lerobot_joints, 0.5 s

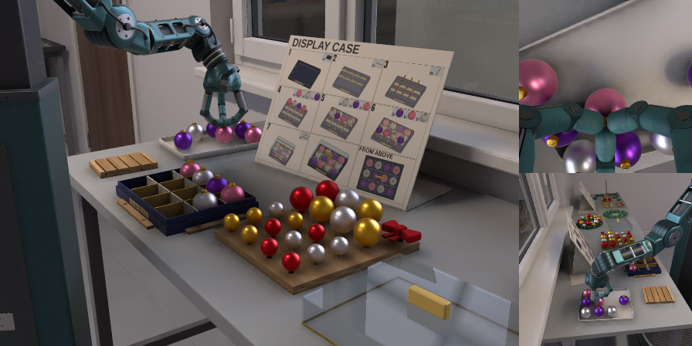R joints 38 38 51 -39 -80 -99, 444 -371 48, 0 0 -100, 42 91 0, 5, tips 0 -11 136, 9 5 137, -10 6 137. Torso joints 713. Base. Camera -1078 -404 449, 94 -3 -33, -4 -100 -3
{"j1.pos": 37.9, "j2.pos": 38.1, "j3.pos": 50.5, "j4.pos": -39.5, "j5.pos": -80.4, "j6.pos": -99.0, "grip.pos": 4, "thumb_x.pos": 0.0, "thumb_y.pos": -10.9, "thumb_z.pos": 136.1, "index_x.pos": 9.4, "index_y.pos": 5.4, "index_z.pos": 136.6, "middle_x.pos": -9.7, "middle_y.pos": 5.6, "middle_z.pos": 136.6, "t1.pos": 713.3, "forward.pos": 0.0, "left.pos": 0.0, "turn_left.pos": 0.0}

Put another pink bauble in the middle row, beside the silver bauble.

{"j1.pos": 38.8, "j2.pos": 34.5, "j3.pos": 68.6, "j4.pos": -38.6, "j5.pos": -91.1, "j6.pos": -108.8, "grip.pos": 0, "thumb_x.pos": 0.0, "thumb_y.pos": -7.0, "thumb_z.pos": 132.9, "index_x.pos": 3.4, "index_y.pos": 1.4, "index_z.pos": 132.0, "middle_x.pos": -3.5, "middle_y.pos": 1.5, "middle_z.pos": 131.2, "t1.pos": 713.2, "forward.pos": 0.0, "left.pos": 0.0, "turn_left.pos": 0.0}
